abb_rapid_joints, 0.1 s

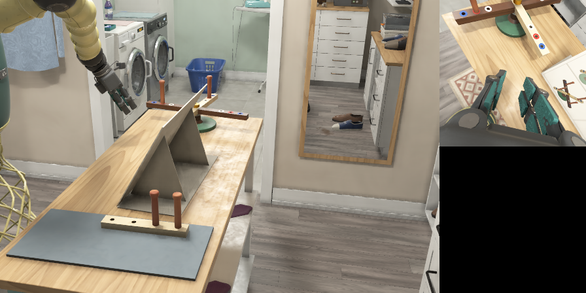R joints 116 21 58 130 60 54 91, 580 85 155, 44 24 -87, 49 -87 0, 37. Torso joints 696. Camera 891 -1576 715, 2 92 -40, 100 -1 1
MoveAbsJ [115.6,21.1,57.8,130.1,60.3,53.6,91.3], vmax, fine, tool0;
g_MoveTo 36.9;
Set_torso [696.3];

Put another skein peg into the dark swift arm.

MoveAbsJ [116.7,26.2,55.5,133.6,58.6,56.0,94.4], vmax, fine, tool0;
